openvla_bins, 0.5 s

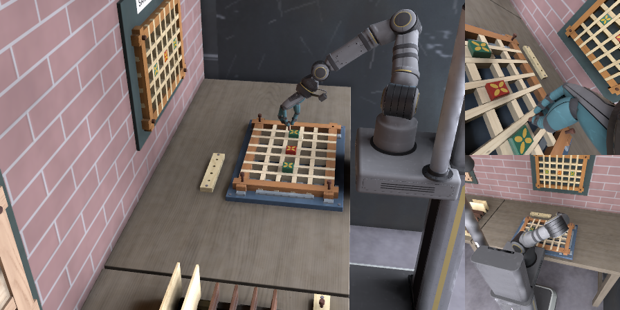R 205 -117 1990, 2 84 54, -99 10 -13, 6, tips 12 30 104, 18 45 105, 3 50 105. Base. Camera 1072, -2 -84 -54

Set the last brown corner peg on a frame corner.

201 112 163 128 112 116 0 128 128 128 128 128 128 128 128 128 128 128 128
